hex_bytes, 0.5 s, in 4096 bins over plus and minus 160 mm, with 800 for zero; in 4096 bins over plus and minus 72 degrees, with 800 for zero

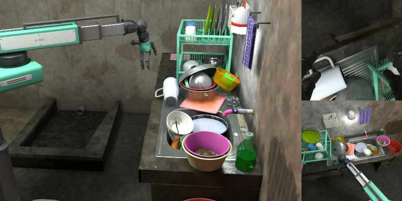R -16 692 1945, 17 93 32, 31 -36 88, 117, tips 18 -67 147, 18 66 146, -18 66 146, -18 -66 146. Camera 883, -1 44 90, 100 1 0

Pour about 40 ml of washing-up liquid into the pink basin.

2C355463C6ED77FAF911D800800800800800800800800800800800800
